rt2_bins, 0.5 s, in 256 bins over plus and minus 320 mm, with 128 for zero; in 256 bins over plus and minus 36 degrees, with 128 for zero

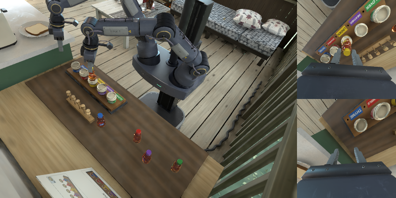R 513 -431 954, 9 -5 -99, 49 87 0, 50. L 494 -186 950, 7 -7 -99, 72 70 0, 34. Base. Camera 888 457 1577, -55 -35 -75, -66 74 13

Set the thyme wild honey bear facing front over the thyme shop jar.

0 129 133 128 128 128 128 139 129 134 141 128 128 139 139 128 128 128
